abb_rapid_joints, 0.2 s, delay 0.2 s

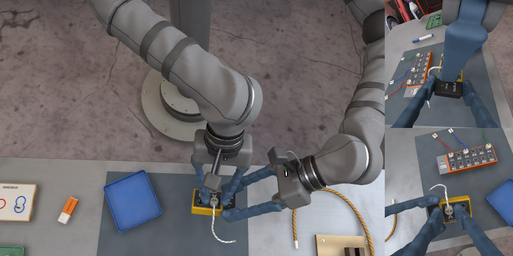R joints 91 -19 -92 40 -135 88 -149, 683 187 143, 44 4 -90, 9 -100 0, 21. L joints 56 46 -49 76 -94 71 -106, 686 220 118, 35 -74 -58, -89 -8 -44, 48. Camera 810 166 843, -35 -7 -93, -19 98 0
T_ROB_R: MoveAbsJ [91.3,-19.0,-92.3,40.1,-134.7,88.4,-148.9], vmax, fine, tool0;
T_ROB_R: g_MoveTo 21.4;
T_ROB_L: MoveAbsJ [56.4,45.9,-49.2,75.6,-94.2,71.5,-106.2], vmax, fine, tool0;
T_ROB_L: g_MoveTo 48.4;

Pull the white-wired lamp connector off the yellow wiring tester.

T_ROB_R: MoveAbsJ [90.6,-19.7,-92.5,38.4,-134.7,87.4,-149.4], vmax, fine, tool0;
T_ROB_L: MoveAbsJ [56.4,45.9,-49.2,75.6,-94.1,71.5,-106.2], vmax, fine, tool0;
T_ROB_L: g_MoveTo 38.6;
